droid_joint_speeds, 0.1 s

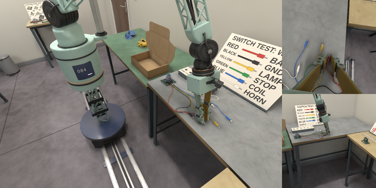R joints -33 58 97 -39 14 -110, 814 448 31, 29 0 -96, 0 -100 0, 19. Torso joints 272. Base. Camera 1082 -14 613, -68 31 -67, 47 88 -6

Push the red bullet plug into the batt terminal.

[-0.06, -0.02, 0.16, -1.43, -0.09, 1.47, 0.89, 0.000, 0.000, 0.000, 0.00]
